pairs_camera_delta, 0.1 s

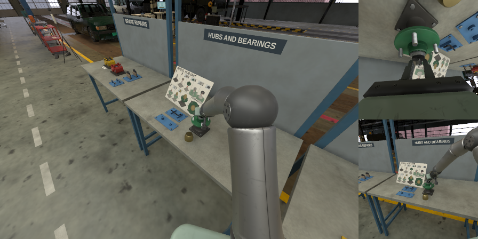R 147 -36 864, 3 6 100, -100 -4 3, 26. Camera 699, 0 -75 -66

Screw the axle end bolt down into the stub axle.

position x=+0 y=-2 z=+0 rotation rx=-2.5 ry=+0.3 rz=-0.4
